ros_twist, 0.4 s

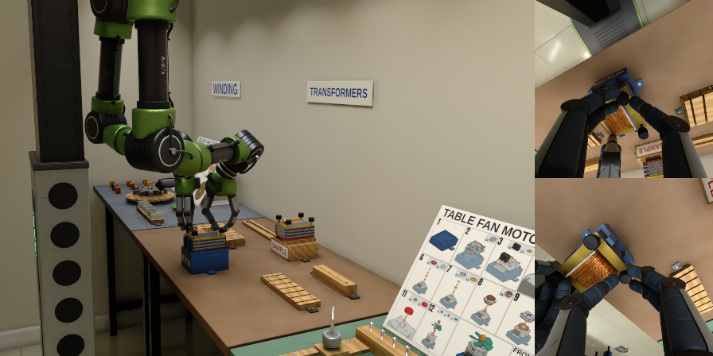R 302 -29 949, -2 -5 -100, 83 -55 1, 11, tips 0 -15 146, 12 13 147, -12 14 147. L 225 34 947, 4 -4 -100, 53 85 -2, 13, tips 0 16 146, 12 -14 147, -12 -15 148. Base. Camera -216 -1375 1340, 43 88 -17, 90 -44 2

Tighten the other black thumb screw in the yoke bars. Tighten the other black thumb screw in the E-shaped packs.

right_twist: {linear: {x: 0.000, y: 0.001, z: 0.000}, angular: {x: 0.00, y: -0.01, z: -0.84}}
right_gripper: {position: 0.000}
right_thumb: {thumb_x: 0.000, thumb_y: 0.023, thumb_z: -0.012}
right_index: {index_x: 0.000, index_y: -0.017, index_z: -0.008}
right_middle: {middle_x: 0.000, middle_y: -0.016, middle_z: -0.008}
left_twist: {linear: {x: 0.001, y: 0.001, z: 0.000}, angular: {x: 0.01, y: 0.00, z: -0.85}}
left_gripper: {position: 0.000}
left_thumb: {thumb_x: 0.000, thumb_y: -0.021, thumb_z: -0.010}
left_index: {index_x: 0.000, index_y: 0.016, index_z: -0.008}
left_middle: {middle_x: 0.000, middle_y: 0.015, middle_z: -0.007}
cmd_vel: {linear: {x: 0.000, y: 0.000}, angular: {z: 0.000}}
